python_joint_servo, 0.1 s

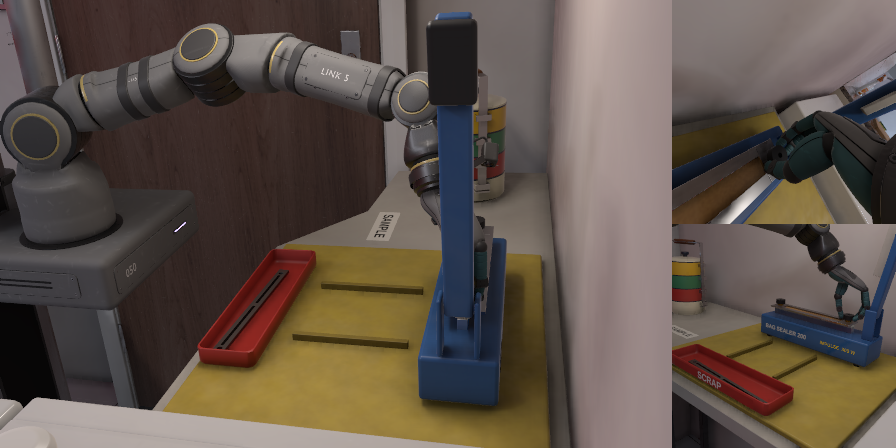R joints -16 69 -53 49 19 56 57, 659 -135 115, 0 0 -100, 40 -92 0, 21, tips 14 22 105, 17 56 104, 3 55 105. Torso joints 524. Base. Camera 716 -824 491, -26 89 -39, 97 25 -7
arm.servo_j([-0.286, 1.205, -0.932, 0.854, 0.331, 0.972, 0.995])
arm.gripper.move(0.021)
arm.move_thumb(0.014, 0.022, 0.105)
arm.move_index(0.017, 0.056, 0.104)
arm.move_middle(0.003, 0.055, 0.105)
torso.move(0.524)
base.move(0.000, 0.000, 0.000)

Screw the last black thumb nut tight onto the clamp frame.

arm.servo_j([-0.202, 0.958, -0.658, 1.173, 0.398, 0.567, 0.273])
arm.gripper.move(0.024)
arm.move_thumb(0.014, 0.021, 0.104)
arm.move_index(0.017, 0.059, 0.104)
arm.move_middle(0.003, 0.058, 0.105)
torso.move(0.523)
